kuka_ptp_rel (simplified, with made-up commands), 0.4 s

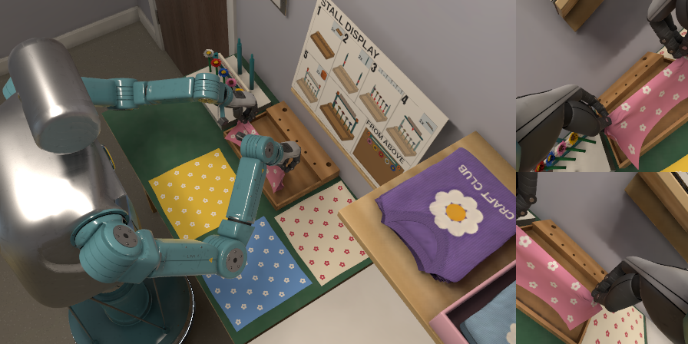R joints 48 12 -41 90 12 -85 39, 583 -98 136, 0 0 -100, 100 1 0, 0, tips 14 44 122, 22 47 125, 3 46 125. L joints 47 14 -42 97 13 -90 43, 562 97 149, 0 0 -100, -100 -1 0, 0, tips 21 -49 122, 22 -62 124, 5 -45 123. Torso joints 314. Base. Camera 101 -702 1399, 28 43 -86, 85 -52 2

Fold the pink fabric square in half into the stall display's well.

R: PTP_REL {A1 0.15, A2 0.39, A3 0.61, A4 2.42, A5 0.38, A6 -1.84, A7 0.12}
L: PTP_REL {A1 0.82, A2 -0.06, A3 0.61, A4 2.51, A5 0.60, A6 -3.22, A7 0.00}
